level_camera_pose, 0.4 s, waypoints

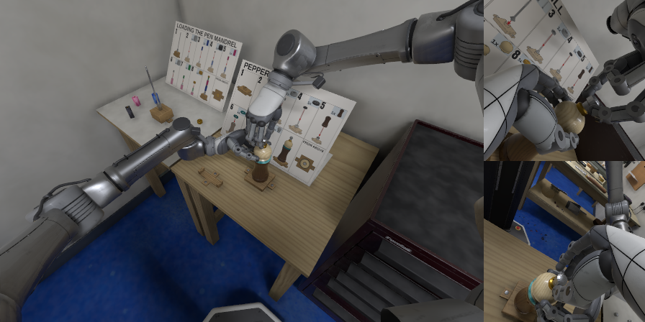R 61 427 443, -1 100 0, -69 -1 -73, 23, tips 15 31 134, 26 70 136, 7 70 135, -11 44 71. L 59 480 447, 81 2 -58, -58 0 -81, 46, tips 13 -19 134, 26 -81 136, 6 -82 135, -11 -47 60. Base. Camera 624, 0 76 65, 100 0 0
R515607361499600500431499427023t500500500i500500500m500500500r500500500 L515620362581502442442500419046t500500500i500500500m500500500r500500500 B500500500

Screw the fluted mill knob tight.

R516607361500600500436500423020t500501500i500497500m500498500 L515620362581502442442500419031t501478495i498509499m500512497
